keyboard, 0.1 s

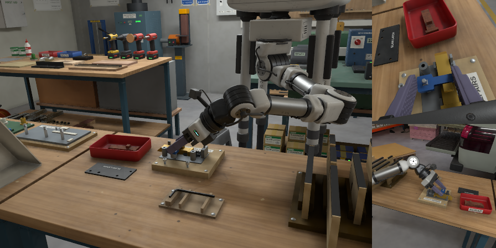R -40 352 823, -72 62 30, 38 0 92, 53. Base. Camera 404, -1 33 94, 100 4 0

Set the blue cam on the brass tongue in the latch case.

> z13
